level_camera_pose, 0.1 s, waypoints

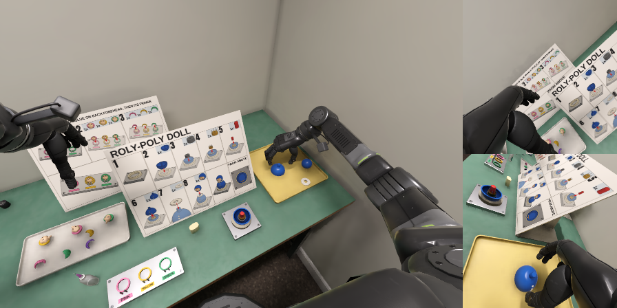R 190 611 520, 0 100 0, -100 0 5, 64, tips 15 8 125, 24 86 125, 6 86 125, -10 40 66, -22 39 60. L -327 332 284, 0 100 0, 32 0 -95, 96, tips 15 12 123, 21 -106 124, 4 -106 125, -13 -107 122, -28 -104 102. Base. Camera 674, 0 74 67, 100 0 0
R548653380500600500400500505064t500500500i500500500m500500500r500500500l500500500 L418583321500600500532500405096t500500500i500500500m500500500r500500500l500500500 B500500500

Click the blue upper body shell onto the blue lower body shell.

R548660380500600499400500505064l500500499
